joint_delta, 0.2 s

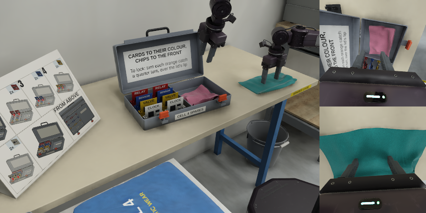R joints -3 1 -37 94 -11 -92 47, 354 8 23, 0 0 -100, 1 -100 0, 79. L joints 36 92 -52 123 -63 -14 28, 396 380 203, 26 0 -97, -97 0 -26, 41. Torso joints 884. Base. Camera -432 1086 638, 73 -43 -53, -51 -86 0

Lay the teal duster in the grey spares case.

R501501498492501509501500 B500500500
